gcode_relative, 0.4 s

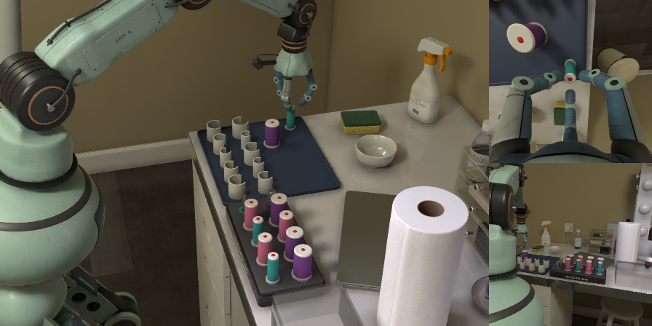R 564 292 83, -1 0 -100, 55 84 0, 31, tips 0 -24 146, 21 12 147, -21 12 146. Base. Camera 88 -1325 1101, 17 79 -58, 98 -22 0

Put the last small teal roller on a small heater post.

G91 G1 X-0.3 Y-0.2 Z-24.5 A-0.2 B-0.2 C-0.4 S19.8
M100 (thumb) 0.0 6.9 0.5
M100 (index) -6.4 -4.3 0.7
M100 (middle) 6.2 -3.4 0.8
